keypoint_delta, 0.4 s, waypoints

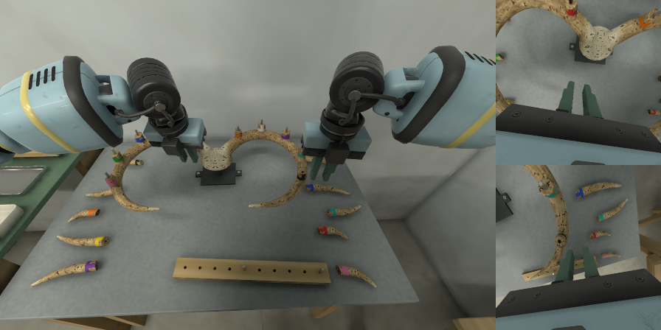R 162 335 298, 0 100 1, 99 0 -11, 17. L -147 345 364, 2 97 26, 100 0 -7, 17. Base. Head 0 46. Camera 537, 0 72 70, 100 0 0

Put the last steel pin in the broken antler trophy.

R507556412500501495501501498 L581546384497501496497501494
